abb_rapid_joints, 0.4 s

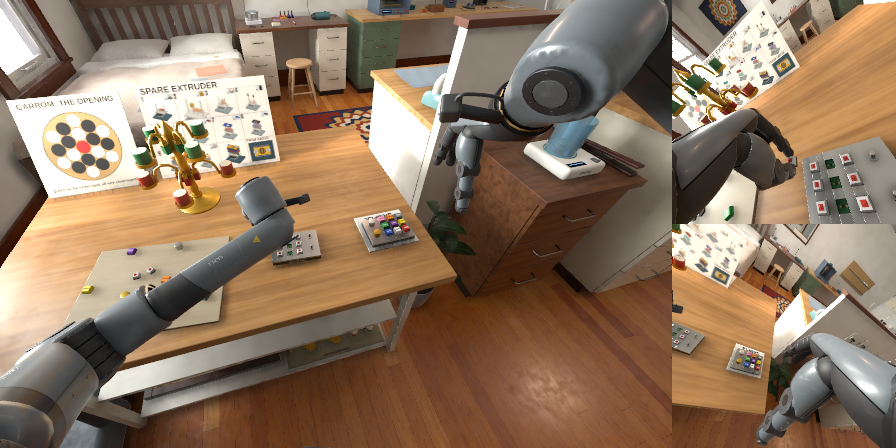R joints 58 70 -24 118 -110 97 -129, 493 -154 1142, 0 0 -100, 100 0 0, 96, tips 17 -13 122, 29 106 123, 6 107 125, -18 107 121. L joints 29 38 -40 103 10 -90 78, 616 220 876, 4 2 -100, -84 -54 -4, 1, tips 17 -32 123, 24 -56 125, 6 -44 72, -13 -40 64. Torso joints 648. Camera 131 5 1404, 69 5 -72, 7 -100 0
T_ROB_R: MoveAbsJ [58.4,70.1,-24.1,118.2,-110.2,97.4,-129.1], vmax, fine, tool0;
T_ROB_R: g_MoveTo 96.0;
T_ROB_R: Set_thumb [16.8,-12.7,121.9];
T_ROB_R: Set_index [29.1,105.9,123.5];
T_ROB_R: Set_middle [5.6,107.0,124.6];
T_ROB_R: Set_ring [-18.0,106.8,121.1];
T_ROB_L: MoveAbsJ [29.2,38.4,-39.5,102.7,9.7,-90.2,77.8], vmax, fine, tool0;
T_ROB_L: g_MoveTo 1.2;
T_ROB_L: Set_thumb [16.5,-32.3,123.4];
T_ROB_L: Set_index [24.3,-56.2,125.1];
T_ROB_L: Set_middle [5.6,-43.8,71.8];
T_ROB_L: Set_ring [-13.1,-40.2,64.3];
Set_torso [648.1];

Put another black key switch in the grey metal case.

T_ROB_R: MoveAbsJ [58.5,70.0,-24.1,118.2,-110.2,97.4,-129.0], vmax, fine, tool0;
T_ROB_L: MoveAbsJ [32.6,32.0,-43.7,96.0,6.5,-90.2,81.0], vmax, fine, tool0;
T_ROB_L: g_MoveTo 0.0;
T_ROB_L: Set_thumb [17.2,-35.4,122.7];
T_ROB_L: Set_index [24.3,-53.1,124.2];
T_ROB_L: Set_middle [5.6,-43.8,72.2];
T_ROB_L: Set_ring [-13.1,-40.2,64.7];
